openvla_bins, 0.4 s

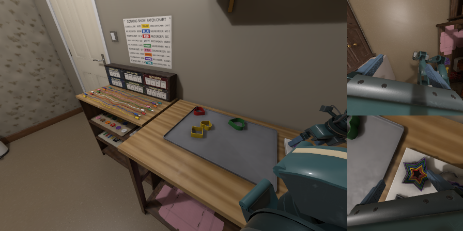R 560 118 543, -2 58 81, 100 -2 4, 109. L -529 183 45, 0 84 55, 85 -29 45, 110. Base. Head -32 33. Camera 474, 0 -84 -55

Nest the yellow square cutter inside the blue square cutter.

60 111 143 115 136 133 163 128 128 128 128 128 128 255 128 128 128 128 128
